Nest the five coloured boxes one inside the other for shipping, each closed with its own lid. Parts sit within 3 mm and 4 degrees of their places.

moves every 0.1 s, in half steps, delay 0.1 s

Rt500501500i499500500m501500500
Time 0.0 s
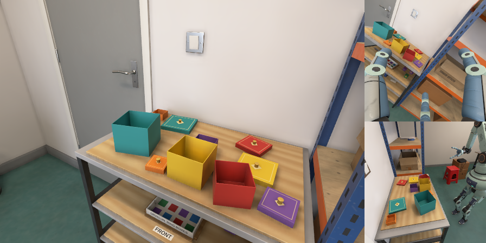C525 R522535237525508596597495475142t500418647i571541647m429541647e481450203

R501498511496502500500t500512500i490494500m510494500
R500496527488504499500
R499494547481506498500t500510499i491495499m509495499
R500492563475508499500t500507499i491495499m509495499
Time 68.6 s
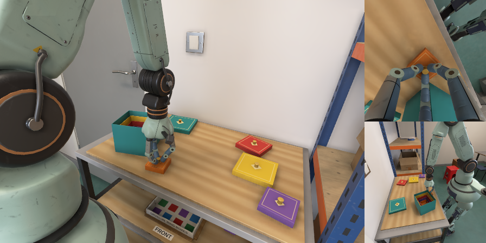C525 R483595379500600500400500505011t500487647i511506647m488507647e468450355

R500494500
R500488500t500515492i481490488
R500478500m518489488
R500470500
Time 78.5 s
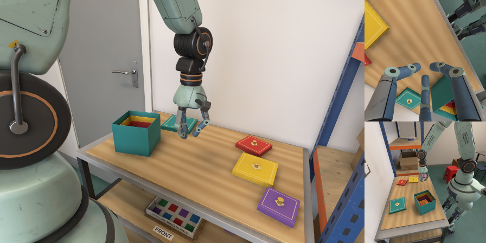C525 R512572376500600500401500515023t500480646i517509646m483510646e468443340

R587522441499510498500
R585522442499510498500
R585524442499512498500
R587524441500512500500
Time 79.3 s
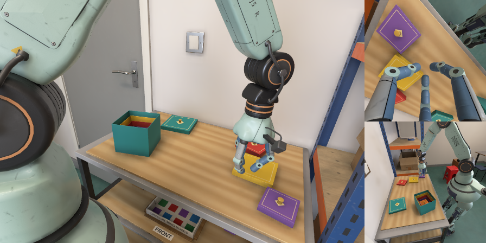C525 R550582350500600501405499532023t500480646i517509646m483510646e494454335

R575520449497510499500
R559514462499508498500
R542510472499506498500
R527506482
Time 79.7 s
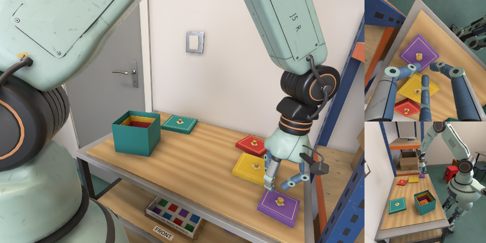C525 R563585341499600500407500538023t500480646i517509646m483510646e503460332

R516506487
hold
R502500499
hold
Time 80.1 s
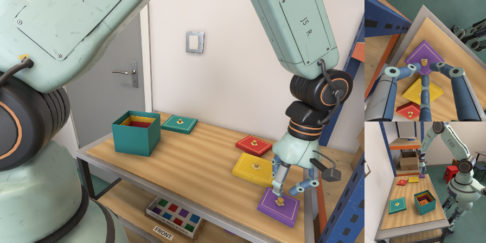C525 R565586339500600500408500538023t500480646i517509646m483510646e505461331

hold
hold
R503516501
R503530501502502499500
R502534499
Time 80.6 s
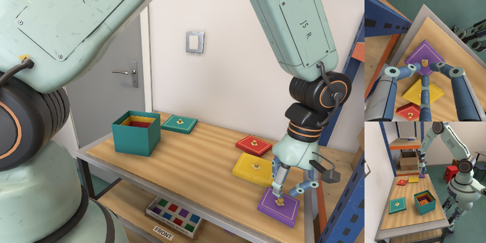C525 R566589339500600500408500539023t500480646i517509646m483510646e506463331

R502530499500500500500
R500524500
R500518500
hold
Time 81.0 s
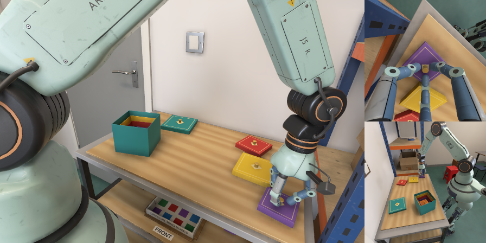C525 R566595339500600500408500539023t500480646i517509646m483510646e509466332

R500502500
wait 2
Rt500504500i496498500m504497500
hold
Rt500504500i496498500
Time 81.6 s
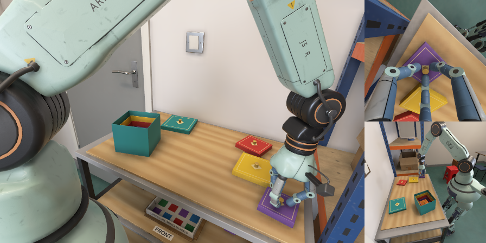C525 R566595339500600500408500539019t500482646i516509647m485509647e509466332

Rt500504500i496498500m504498500
Rt500504500i496498500m504498500
Rt500504500i496498500m504498500
Rt500502498i495497497m505497497
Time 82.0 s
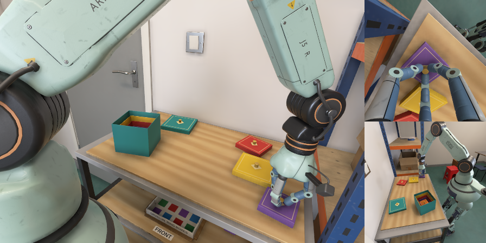C525 R566595339500600500408500539011t500487647i512507647m488507647e509466332

Rt500508495i488493492m512493492
Rt500514492i481489487m519489487
Rt500515492i481490487m519489487
R500498500
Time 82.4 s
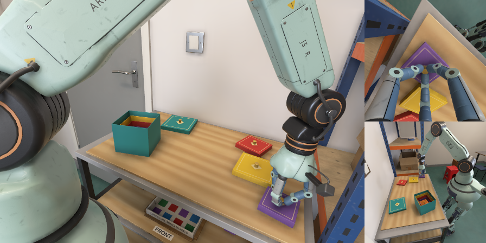C525 R566595339500600500408500539008t500488645i511505646m489506646e509466332

R500492500
R500482500i482491488
R500474500
R500468500
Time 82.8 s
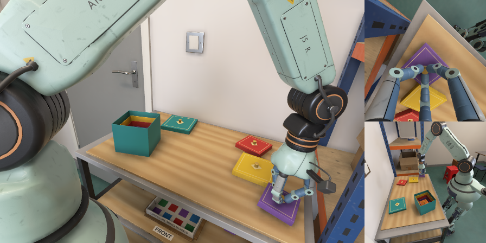C525 R566592339500600500408500539008t500488645i510505645m489506646e508465332

R500462500
R500462500
R500466500
R500476500
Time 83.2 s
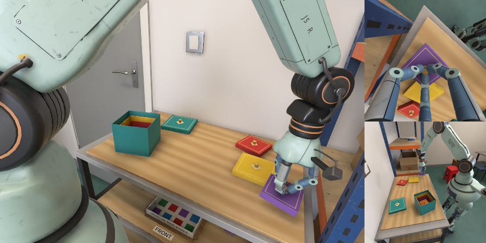C525 R566584339500600500408500539008t500488645i510505645m489506646e504460331

R500488500
hold
hold
R477494516500498500500
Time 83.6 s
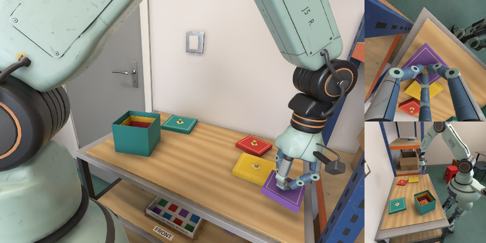C525 R566582339500600500408500539008t500488645i510505645m489506646e503459331

R452486533500494500500
R430480548497490499500
R419478556497488499500
R414476561497488499500
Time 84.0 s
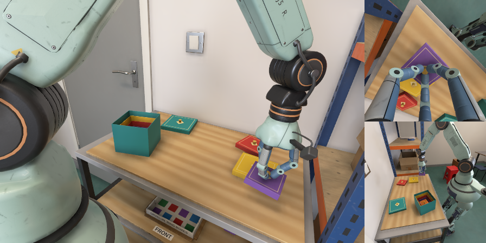C525 R552578349501600499405502533008t500488645i510505645m489506646e493452335

R414476561497488499500
R412476562499488498500
R412474562497488499500
R414474561497490499500
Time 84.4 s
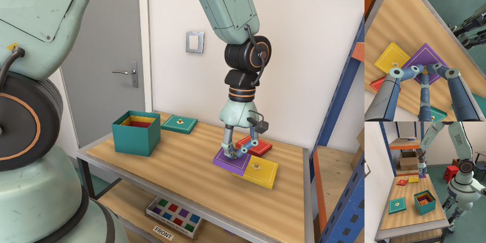C525 R535574360503600497403504525008t500488645i510505645m489506646e481447337

R414476561497490499500
R414476561500488500500
R414476561500488500500
R414476561497488499500i483491489m519490487
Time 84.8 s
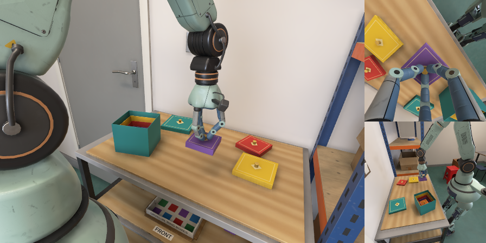C525 R514567376505600496401506515008t500488645i510505645m489506646e465441338

R415476563497488499500
R415478563500488500500
R415478563500488500500
R414484561497488499500
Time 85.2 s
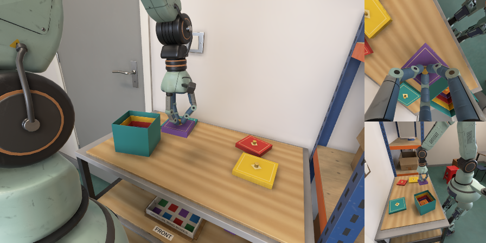C525 R497563388507600495401508507008t500488645i511505645m489506646e459440338

R411490564499488498500
R412494566500490500500
R413498564498490501500
R417500562500488500500
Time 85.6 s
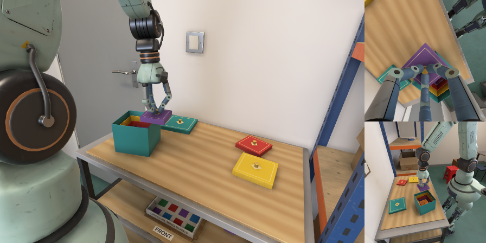C525 R475561403510599494400510498008t500488645i511505645m489506646e453441343

R424500558499490498500
R440502546500492500500
R456502533500494500500
R475504517
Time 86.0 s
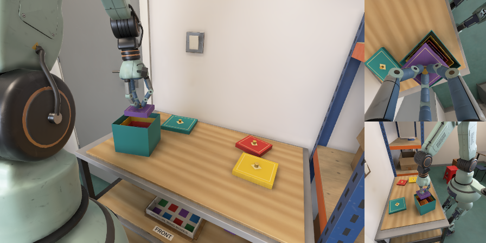C525 R461561413512599494401511491008t500488645i511505645m489506646e449443349

R487508509
R496506504501498502500
hold
hold
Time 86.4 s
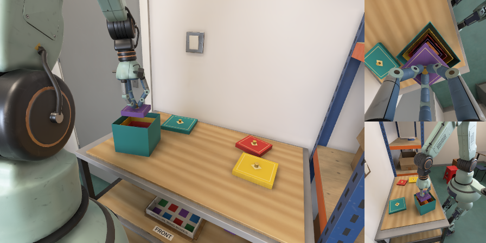C525 R459562414511599494401511490008t500488645i511505645m489506646e449444351

hold
hold
R501518497494502496500
R502536495487502493500
R502544495484502490500
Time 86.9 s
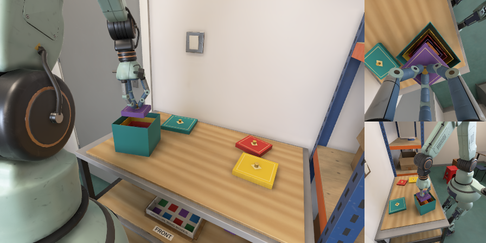C525 R460564414513599491401512491008t500488645i511505645m489506646e449446355

R504546494484502490500
R503544496490502494500
R502538499
R500528500
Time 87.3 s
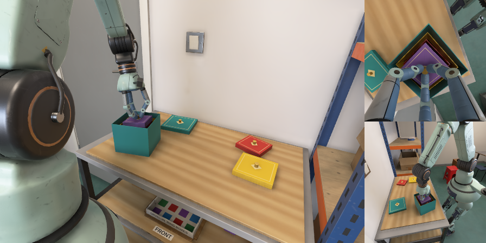C525 R460574413518597482402517491008t500488645i511505645m489506646e448451363

R498520501
R498510501
hold
hold
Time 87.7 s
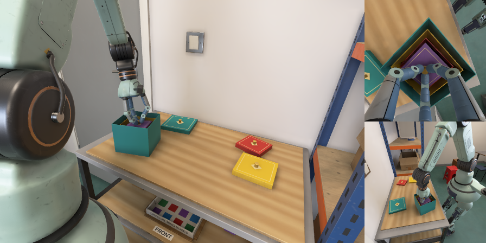C525 R460578413518597482402517491008t500488645i511505645m489506646e448452365

R500500500
Rt500515492i482492490m518489488
hold
hold
hold
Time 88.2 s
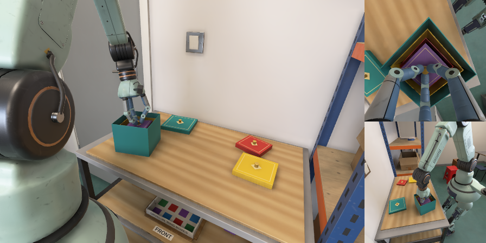C525 R460578413518597482402517491008t500488645i511506646m489506646e448452365

R500502500499500498500
R500506500
R498510501
R499510498
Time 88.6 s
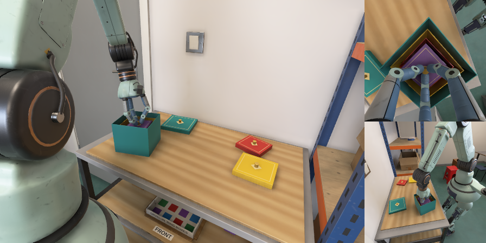C525 R460578413519597482402517491008t500488645i511506646m489506646e448453366

R501506497
R503502496
R503500496i482490488
R503500496
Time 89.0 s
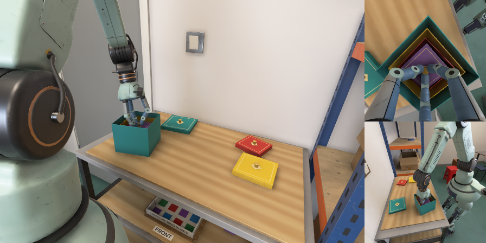C525 R460580412519597482402517491008t500488645i511506646m489505646e448453366

R504502494504500503500
R504506494508500507500
R504508494512500510500
R504510494513500509500
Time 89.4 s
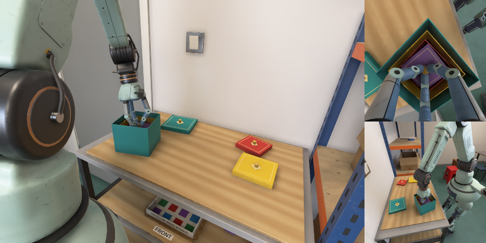C525 R461580411515598486401514491008t500488645i511506646m490505645e450452364

R498500501496500497500m518491489
hold
hold
hold
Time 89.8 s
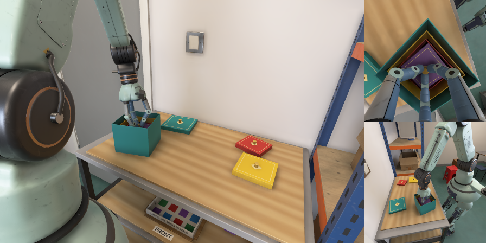C525 R461580411515598485401514491008t500488645i511506646m490505645e449452364

hold
hold
R501484502
R500470500
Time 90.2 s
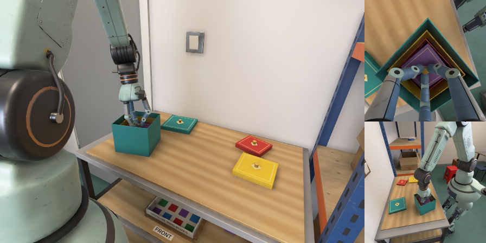C525 R461580411515598485401514491008t500488645i511506646m489505645e449451363

R500466500
R500470500
R500482500i482489488m518492489
hold
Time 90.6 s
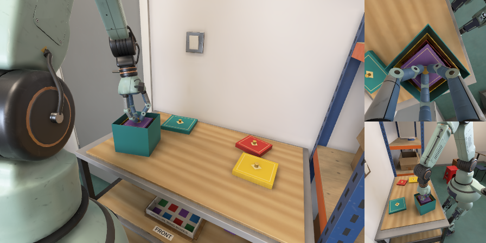C525 R461573411515598486401514491008t500488645i511506646m490505645e449449360

R500500500
hold
R500496500
R500476500
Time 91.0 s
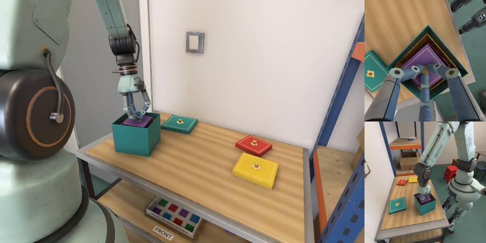C525 R461573411515598485401514491008t500488645i511506646m490505645e449449359

R500458500
R499454503
R496460506
R495474512504500503500
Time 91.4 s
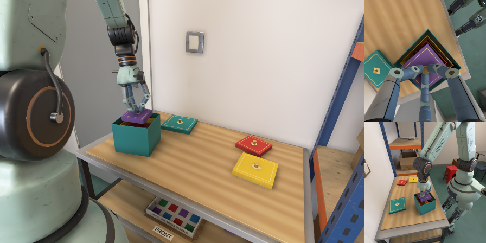C525 R461564412516598486401514491008t500488645i511506646m490505645e448446354

R494488514507500505500
R495496512507500505500
R496500509
R496502504503500501500
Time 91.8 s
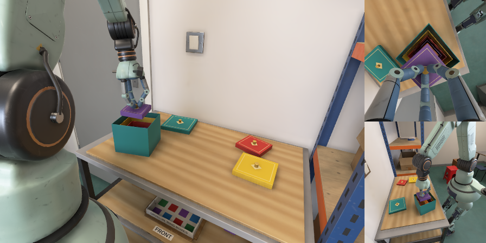C525 R459562414513599490401512492008t500488645i511506646m490505645e449445353

hold
R500500500i482488488m518492490
hold
hold
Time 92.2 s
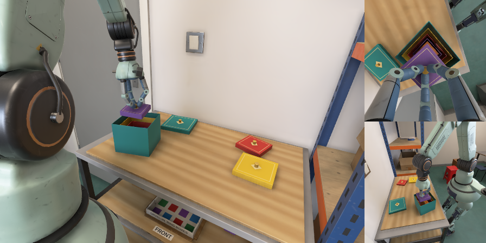C525 R459562415512599491401512492008t500488645i511506646m490506645e448445353

R501510497495498498500
R504520496487496496500
R504530496480494492500
R504536496478494491500
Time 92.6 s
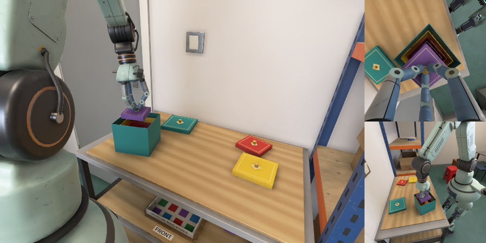C525 R460566414516597482402514488008t500488645i511505646m490506645e448448358

R504536494479494490500
R502530495485496492500
R501530497491498496500
R502532499i481490487m516491490
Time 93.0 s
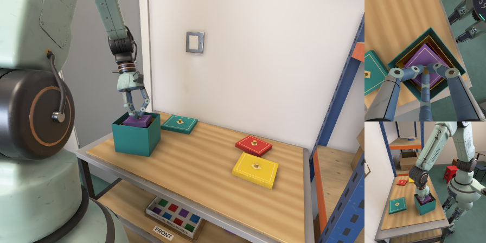C525 R460573412522593471403518483008t500488645i512505646m491507646e447454367

R500528500
R500520500
R498514501i478492487m513491492
hold
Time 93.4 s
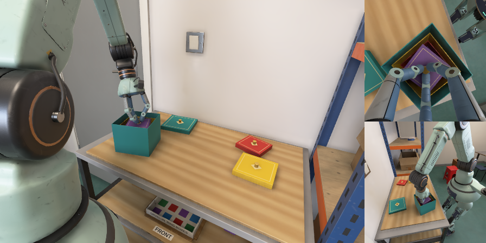C525 R460577413522593472403518483008t500488645i513504646m493506644e447456369

Ri477493487m511491494
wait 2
R500512500497506499500
R501516502493516495500i476494486m510490494
R499518503489522492500t500514493i478491487m515490490
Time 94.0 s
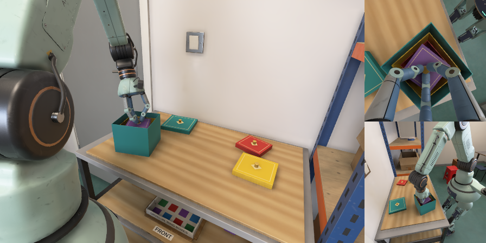C525 R460577413522592469403519488008t500488645i514504646m493506644e447457371

R499522503488526490500
R502500499504492503500
hold
hold
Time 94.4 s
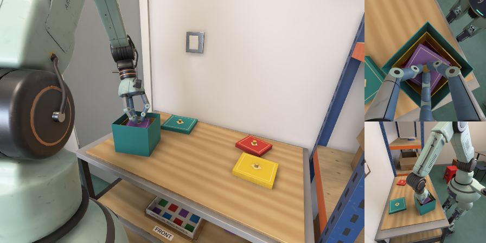C525 R460577413522592468403519488008t500487646i515504647m495505643e447457371

hold
hold
R500502500
R500494500
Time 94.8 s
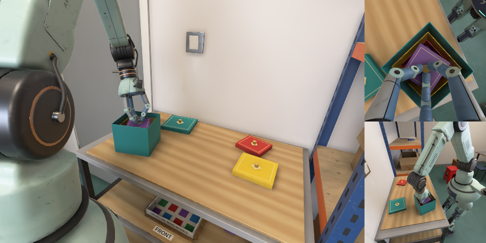C525 R460577413522592468403519488008t500487646i515504647m495505643e447457371

R500480500
R500468500t500514492i477490486m514490489
R500466500
R500472500
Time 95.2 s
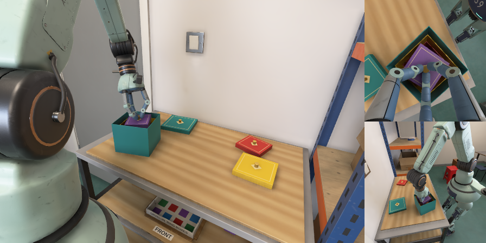C525 R460571413522592468403519488008t500487646i515504647m495505643e447455368

hold
hold
Ri478489487m515491489
hold
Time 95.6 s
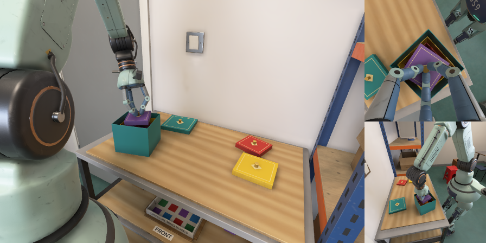C525 R460569413522592468403519488008t500487646i515504647m495505643e447454367

R499490503
R496472506
R493466513500504500500
R491474518501510502500
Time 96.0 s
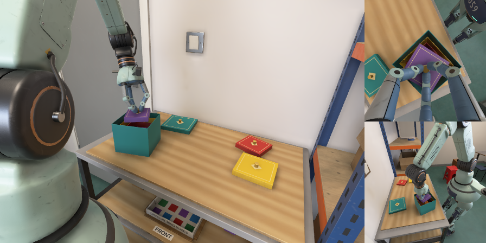C525 R460565415522592468402519490008t500488646i516503647m495506643e447453366

R490486521504514503500
R491494518504514503500
R491498513502512504500
R494500510501508502500
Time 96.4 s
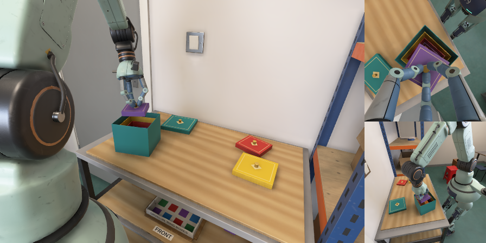C525 R457563418516593468401517500008t500488646i516503647m495506643e447454367

R498500505
R499500503500502500500t499513493m516490488
hold
hold
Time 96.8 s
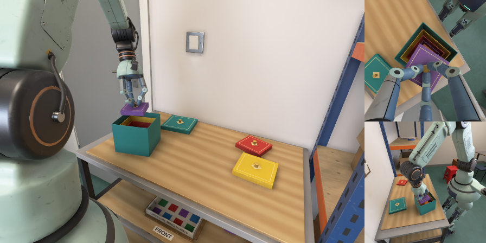C525 R457563419516593468401517502008t500487646i516503647m495506643e447454367

hold
hold
R504510494497504499500
R507522487492508497500
R512532483485512496500
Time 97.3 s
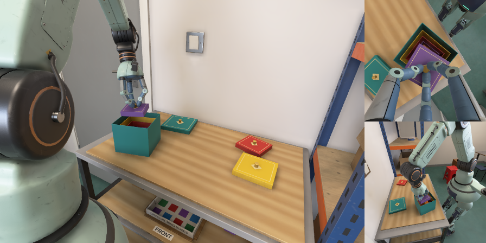C525 R458565418515592465402518504008t500487646i516503647m495506643e448456369

R513538482482514496500
R512538483485512496500
R507534487489508496500
R504530494
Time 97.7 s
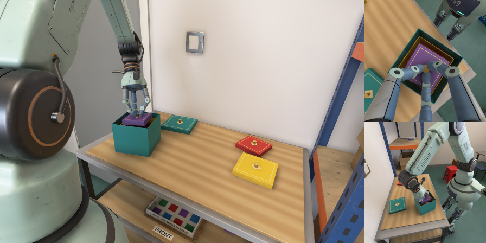C525 R460573414514587453403522510008t500487646i516503647m495506643e449462376

R501530497
R500526500
R498518501500500500500
R498510501
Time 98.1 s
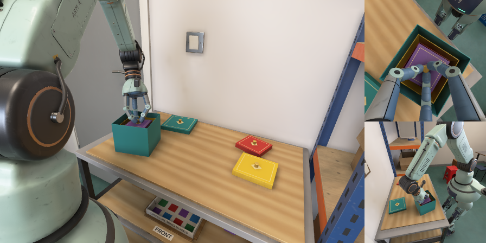C525 R460578414515587453403522511008t500487646i516503647m496506643e449464378

Rt499513493i478490487m516491487
hold
hold
hold
